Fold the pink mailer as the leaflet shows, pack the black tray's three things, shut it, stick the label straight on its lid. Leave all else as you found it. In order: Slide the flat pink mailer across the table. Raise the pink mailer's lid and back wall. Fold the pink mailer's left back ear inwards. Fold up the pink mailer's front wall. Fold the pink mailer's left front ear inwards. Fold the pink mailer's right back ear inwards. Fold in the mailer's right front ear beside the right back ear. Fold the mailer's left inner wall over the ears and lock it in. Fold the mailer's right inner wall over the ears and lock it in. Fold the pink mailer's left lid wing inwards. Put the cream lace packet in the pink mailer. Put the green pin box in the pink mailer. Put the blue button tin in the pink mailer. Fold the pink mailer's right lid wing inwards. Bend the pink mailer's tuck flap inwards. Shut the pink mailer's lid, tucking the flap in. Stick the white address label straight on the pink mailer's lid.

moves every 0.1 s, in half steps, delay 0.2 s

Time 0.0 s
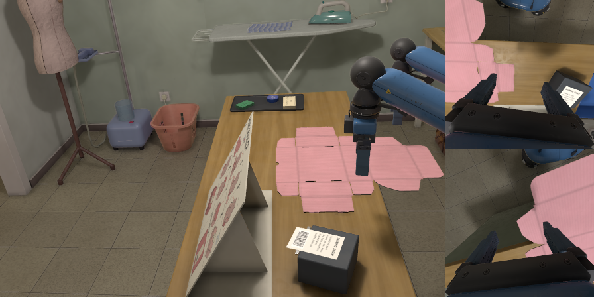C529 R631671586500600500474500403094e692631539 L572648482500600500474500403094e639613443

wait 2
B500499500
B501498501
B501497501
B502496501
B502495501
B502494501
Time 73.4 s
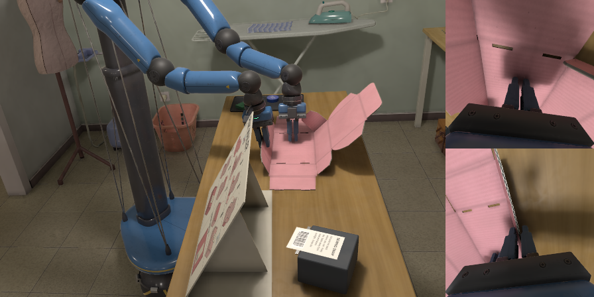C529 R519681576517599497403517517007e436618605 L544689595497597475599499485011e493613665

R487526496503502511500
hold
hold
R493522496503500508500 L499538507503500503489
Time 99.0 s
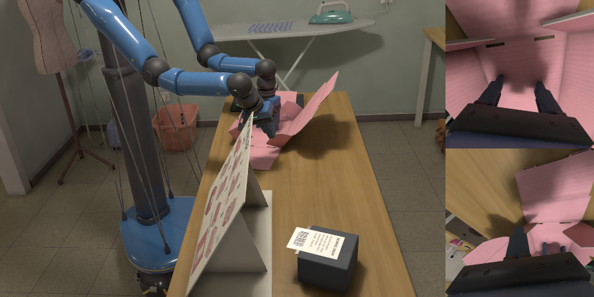C529 R524669570540588525413528541000e433615596 L524690625497600495580500440066e472632686

R510532504500502494500
R510542515501502493500
R509542525501504493500
R505528538500504494500
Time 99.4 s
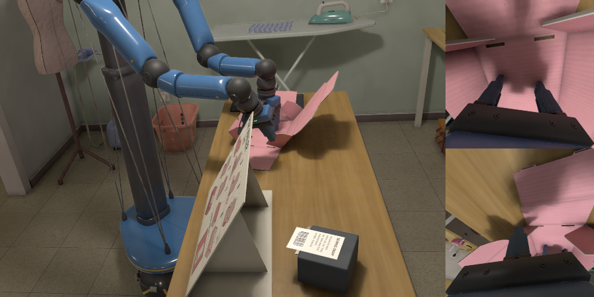C529 R525673571543587524415531542000e432616597 L524690625497600495580500440066e472632686

R502510549
R505500555496502499500
R515500556492502500500
R527504552487502499500
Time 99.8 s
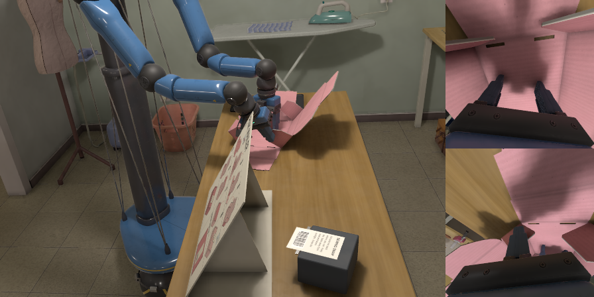C529 R525677582548585522417535544000e426623605 L524690625497600495580500440066e472632686

R539510546484502496500
R544518538483504494500
R547524527482504493500
R540522517486502494500
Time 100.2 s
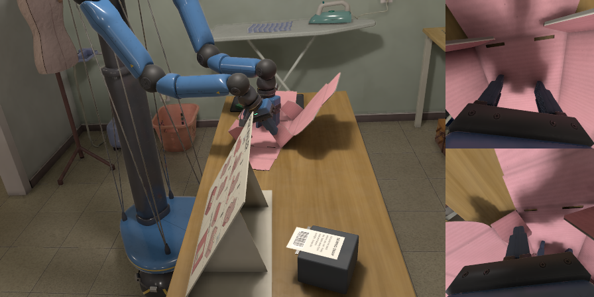C529 R531678593551586511419543541000e426625612 L524690625497600495580500440066e472632686

R528516508491502497500
R510506501494502500500
R496496499497500503500
R480484497500498506500
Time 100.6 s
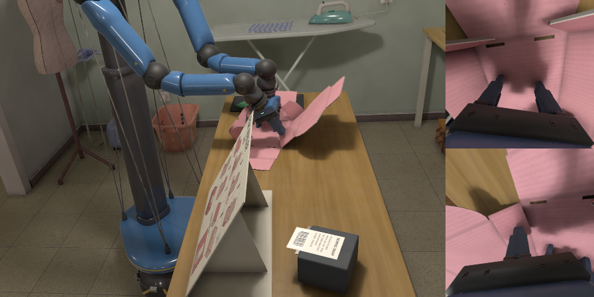C529 R535680596553584503421549538000e428624615 L524690625496600495580500440066e472632686

R472474495501498507500
R463466492503498508500
R456460488506498511540
R455458483509496514540
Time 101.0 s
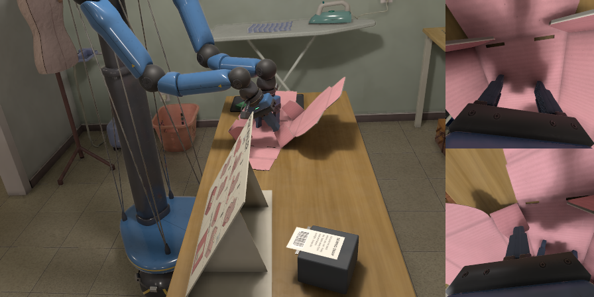C529 R529675596550586503419546537000e425626615 L524690625497600495580500440066e472632686

R459460479510496518540
R479474473512494528540
R501490470513490538540
R517502472512490542540
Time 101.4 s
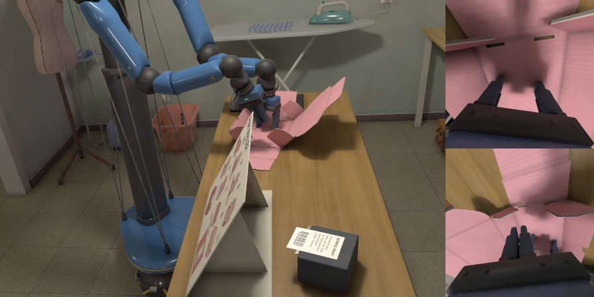C529 R519665591537592511412531537022e424626611 L524690625497600495580500440066e472632686

R524508476510492541540
R522508480509492531540
R517504486507494521529
R508504491503498511500
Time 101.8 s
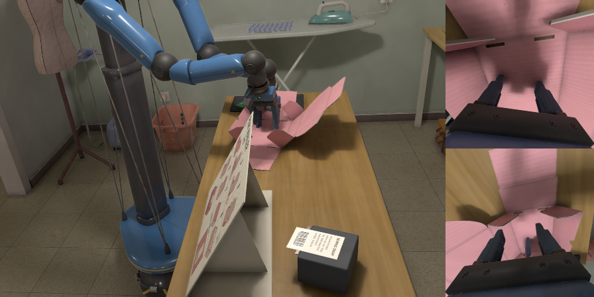C529 R522665587511598519406504533073e439614605 L524690625496600495580500440066e472632686

hold
hold
R507506499
R507506499500500503500
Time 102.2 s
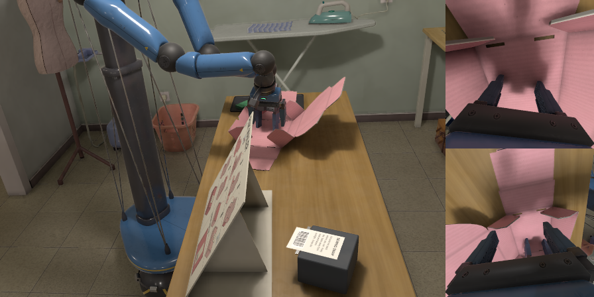C529 R522665586504598521405497531094e446605602 L524690625497600495580500440066e472632686

R507510496501500504500
R507514496503498506500 L499536504
R504520496504498510500 L499534504
R500524497504498513500 L499530504
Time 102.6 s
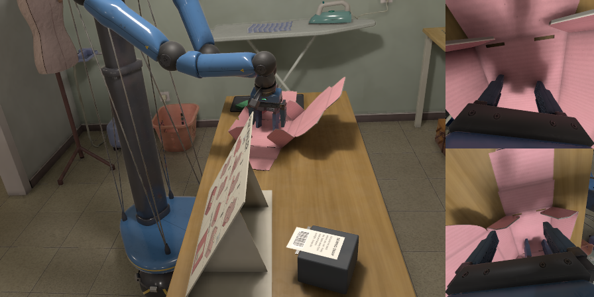C529 R522666586502598521405495531094e447604602 L524690625497600495580500440066e472632686

R489522503503498511500
R477518509503498508500 L499528504
R465520516503498508500
R459524519503498508500
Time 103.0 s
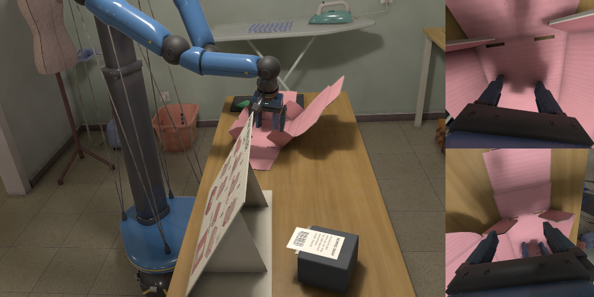C529 R520669586495597524405488529094e450600600 L524690625496600495580500440066e472632686

R462528519503498511500
R468530516
R477532511503502506500
R489532506500502500488
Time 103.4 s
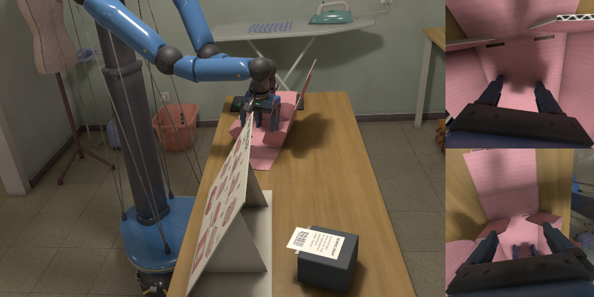C529 R512670590492597524405485528094e443610603 L524690625496600495580500440066e472632686

R500532503499502499500
R506532503500502500478
R507536507500502500500
R507538507500500500483
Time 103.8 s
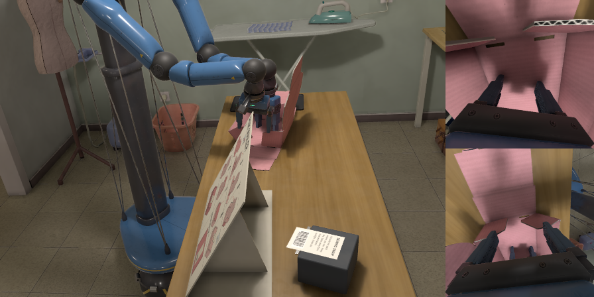C529 R511672590496597523405489529080e440613605 L524690625496600495580500440066e472632686

R507538510500500497500
R507538510497502494492
R507540510497504492500
R507540510497504489494
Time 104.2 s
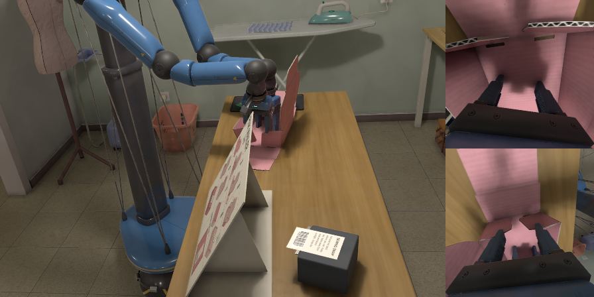C529 R513673591499597522405492530054e440613605 L524690625496600495580500440066e472632686

R507544510496504487500
R506542508494504486500
R503544508496502490500
R501544507499502496500
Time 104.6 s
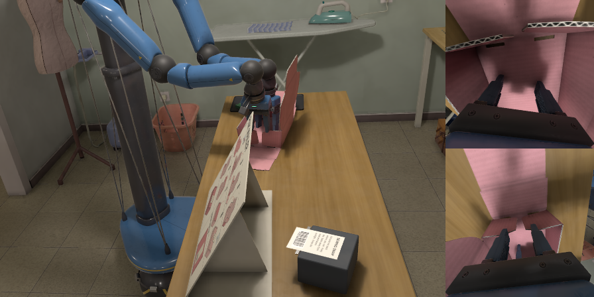C529 R515674592511598519406504533046e435618607 L524690625496600495580500440066e472632686

R499544504500502500500
R497544503500500503500
hold
hold
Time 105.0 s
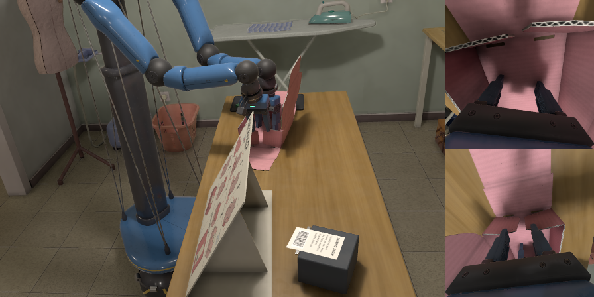C529 R516674592516597517406510533046e433620609 L524690625496600494580499440066e472632686

L499512501500500500460
L501490501500500500460
L506458503497494500460
L513428501494484500500
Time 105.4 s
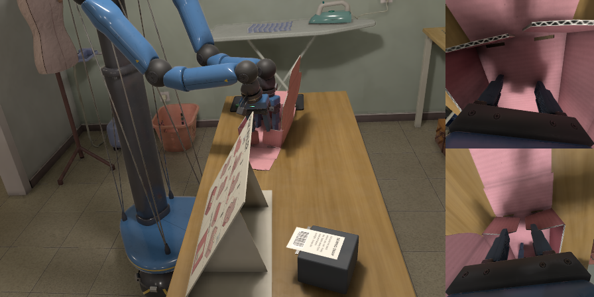C529 R516674593516597517406510533046e432620609 L523689626497600495580500440066e471632687

L518424510493470501500
L523430517490460501460
L526438525487452502461
L529446531487448502500
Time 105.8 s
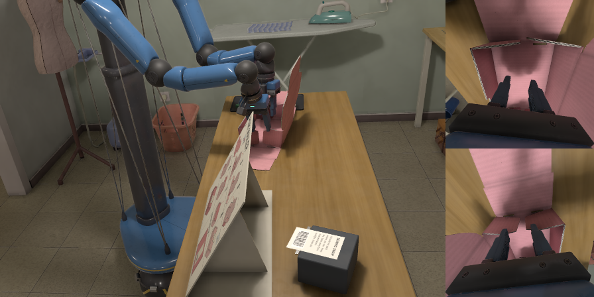C529 R516674593516597517406510533046e433620609 L525672629499599487591495458026e471633690

L530458541487446502500
L530472552487446504500
L530482561489446506500
L533488566490444507500
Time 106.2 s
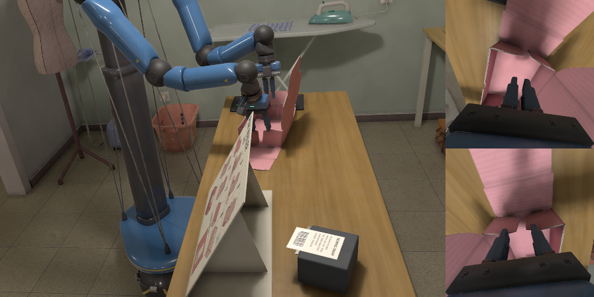C529 R516674593516597517406510533046e433620609 L530661639506597478600494499000e469635696

L533492566492446509500
L533496566492446509500
L532504565493446510500
L530514563496446513500
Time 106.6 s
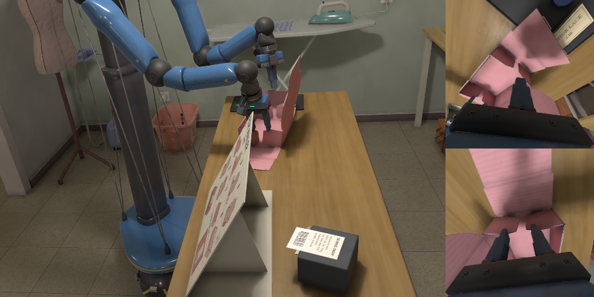C529 R516674593516597517406510533046e433620609 L536658655511596473592501540000e466636703

L532524562497448514500
L532530562499448516500
L530532561497446517500
L529534559496448516500
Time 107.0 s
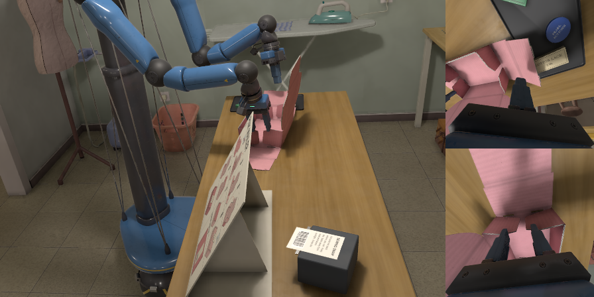C529 R516674593516597517406510533046e433620609 L541662670512596474567511573000e464637706

L527542552493454516500
L523554539487464518500
L514566514476478519500
L503572489468488516500
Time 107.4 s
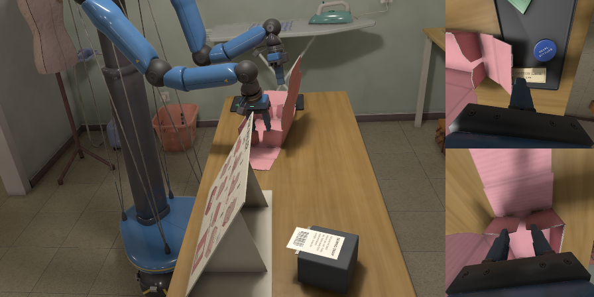C529 R516674593516597517406510533046e432620609 L545670683509595471536524590000e465637709

L493556459463496514500
L485534438465500513500
L482518429470500510500
L483510432477500509500
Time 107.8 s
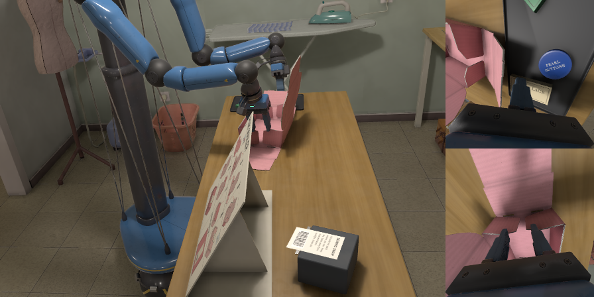C529 R516674593516597517406510533046e432620609 L543681676501585447528551582000e464637711

L488512446486500506500
L493516459494500503500
L498516473499500501500
L503514483
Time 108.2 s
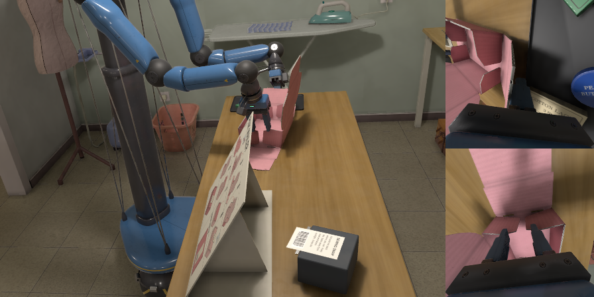C529 R516674593516597517406510533046e433620609 L539683665498578437525561575000e462637710

L504510490
hold
hold
L504500493
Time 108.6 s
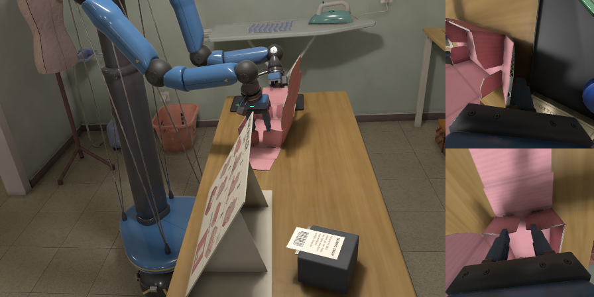C529 R516674593516597517406510533046e433620609 L538685663497577437525562575000e461638710

R494544500501500510500 L501494487
R492544500503500511500 L498486479
R492544500503500514500 L497476475
R492546500503500514500 L497466472499500501500
R492546500503500514500 L497460469494500503540
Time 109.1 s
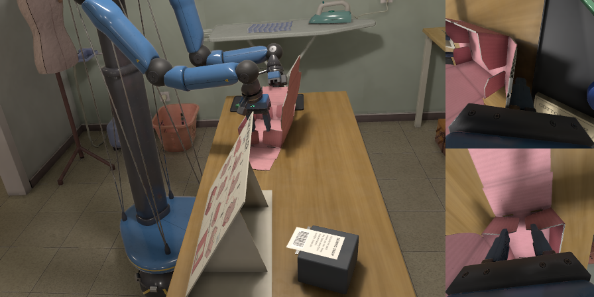C529 R516674593514597518406508533046e434619608 L537681660498578437525562575000e460638709

L498458473493500504540
R493548499501500510500 L501460479490500504500
L503470483490500504500
L506482486494500503540
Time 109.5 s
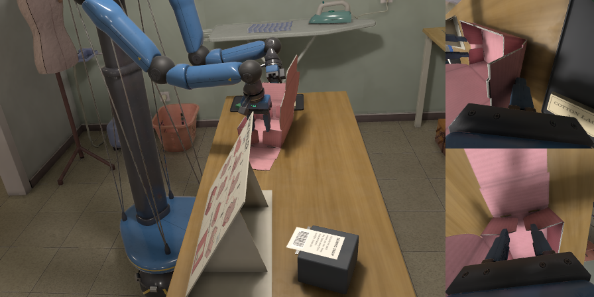C529 R516674593510598519406503533046e436617608 L535672656497575434524565572006e460638709

L507494490497500503535
hold
hold
L506506491
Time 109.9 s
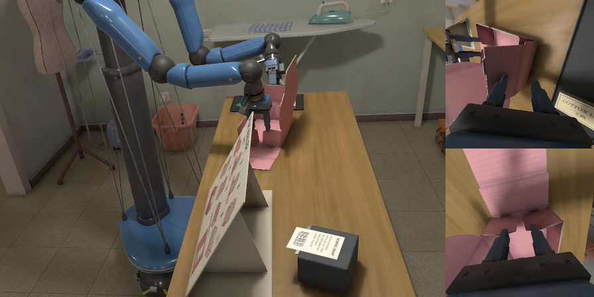C529 R516674593509598520406502533046e436617608 L535667654496572430523569569063e461638709

L504506484
L501506476
L497506463
L493508453503500500500
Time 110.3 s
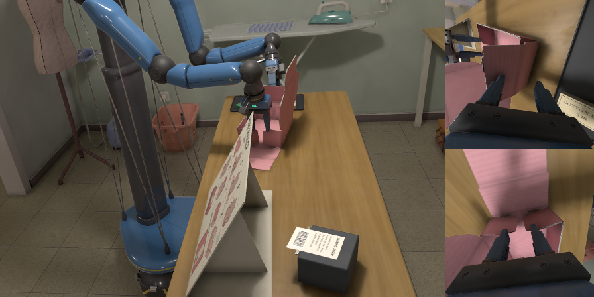C529 R516674593509598520406502533046e436617608 L535667653495572430523569569063e461638709

L493510453507500499500
L494510458513500496500
L497512466523500494500
L500516475530500493500
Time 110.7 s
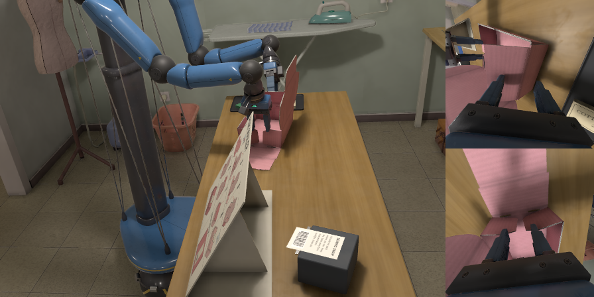C529 R516674593509598520406502533046e436617608 L532668645497574433524566571063e460638707

L503520480532500490500
L504522484532500490500
L504524487534500488500
L507526490532500487500
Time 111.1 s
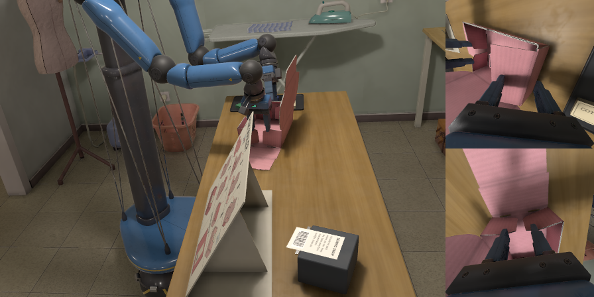C529 R516674593509598520406502533046e436617608 L531671641502587451528547584063e461637704

L510532490531498486500
L511536491530496481489
L516540493522496477500
L518542496515498473477
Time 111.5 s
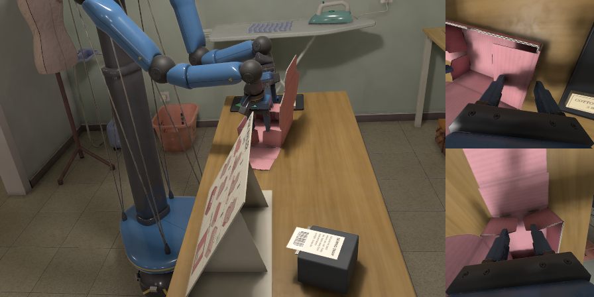C529 R516674593509598520406502533046e436617608 L531675640513595473531523592063e461637702

L521542498512498470500
L524538501508498469492
L525532503504498473500
R491546497 L524526504500498477496
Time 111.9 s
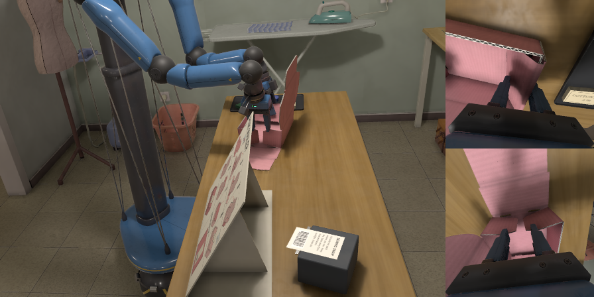C529 R516674593510598520406503533045e436617608 L533682640531594483532507595040e457638703

L523516505501500482500
L518510507501500487483
R491546497500500508500 L517510506503500491500
L513512501
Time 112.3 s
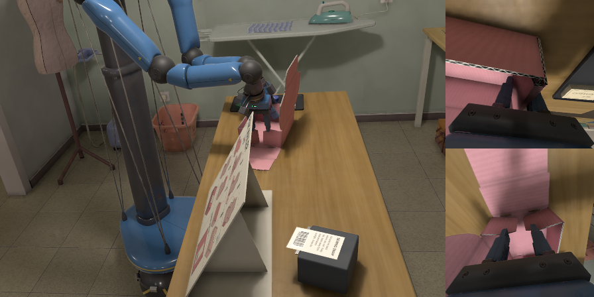C529 R516674593510598520406503533046e436617607 L536685641548586484532500595024e452638707

L511512497504498499500
L511512497504498499493
hold
hold
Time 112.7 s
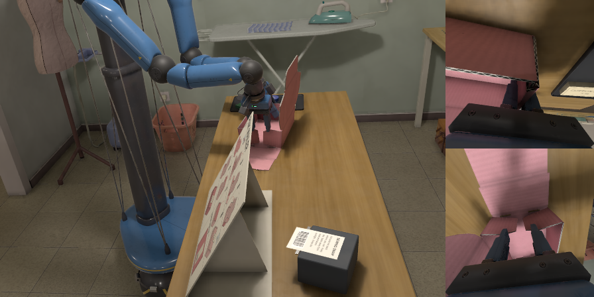C529 R516674593509598520406502533046e436617607 L537685642551585485532498595013e452638708

L510516499
L508522500
L510530501
L509538503
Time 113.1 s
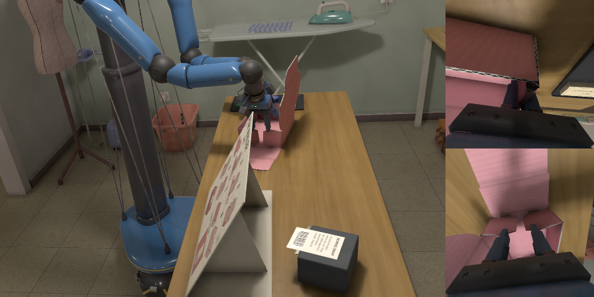C529 R516674593509598520406502533046e436617607 L537685642550585484533499595013e452638708

L507544504
L507548504
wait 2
L509550506504498499509
L509552506
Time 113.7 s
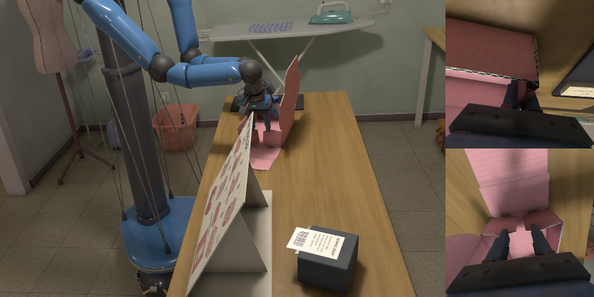C529 R516674593510598520406503533046e437616607 L537685642550585484533499595013e452638707

L507556507
L507554507504496499509
L506554508
L509542506
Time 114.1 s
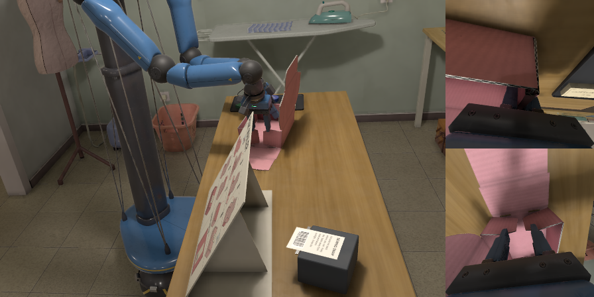C529 R516674593510598520406503533045e437617607 L536687642551584484532498595015e451638708

hold
hold
R493538499 L507534504503498500506
R494528497 L507526501501498501500
R497510497500500506500 L506516500499498501500
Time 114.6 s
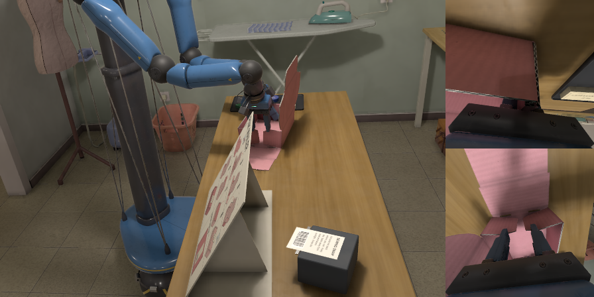C529 R516674593510598520406503533045e436617607 L536688643551585484532498595014e451638708

R497492497500502503500 L506506497499500501500
R491476497500514500500 L506502494499504501500
R482468499500528500460 L503500494499510501500
R465470502500550500460 L500500494500518500500
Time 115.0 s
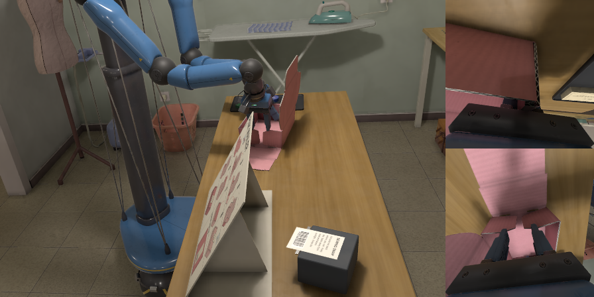C529 R515672593510598519407502538048e434619608 L537688642550585482533500594014e451639709

R449480503499572501460 L500500492500526500500
R441488503500582503500 L500500489500530500500
R441492503503584503461 L501500487500528500500
R446492498503580503500 L503502489500522500500
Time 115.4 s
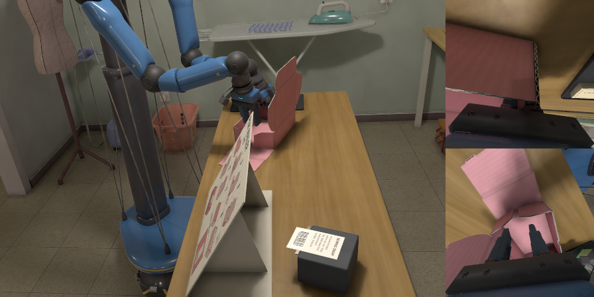C529 R505666593517598512436501577025e422627612 L537687640546585474550500587013e451639709

R455494489503572503500 L500502492500514500500
R459496471506564503500 L499502496500508500500
R459500451510558501500 L500502500500502500500
R451504432513556501500 L500502500497500503500
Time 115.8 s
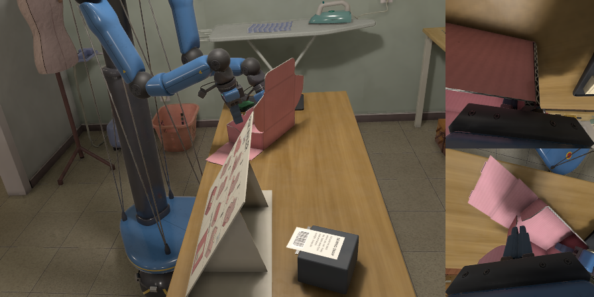C529 R495664590520598504487498599000e412632615 L538687638542585468560500580013e452638708

R446510421514554500500 L500500500494500503500
R441516420514554497500 L500500500492500506500
R441522423514554497500 L501500501490500507500
R447532431518550496500 L501500501490500507500
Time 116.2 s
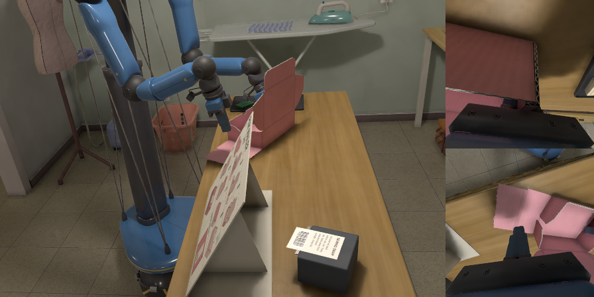C529 R484666573523597506529487595000e406633611 L538688638540585465560505580013e452638709

R456544445521542493500 L501500501490500507500
R473560468527528487500 L501500501490500507500
R493568490531514480500 L500500500493500504500
R513552515531506477500 L500500500497500503500
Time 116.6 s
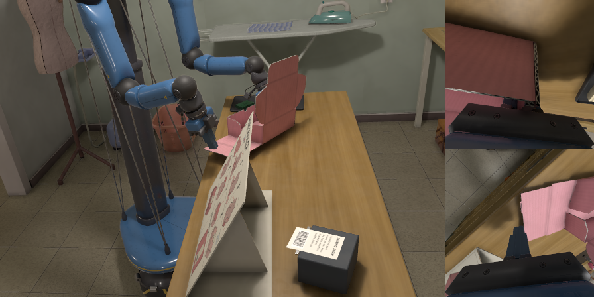C529 R474676561531594514555470578000e400634608 L538687638535584459560514579013e452638709

R524528532530502476500
R527494535525500480500
R526464534517500486500
R526450534510500490500 L499500501
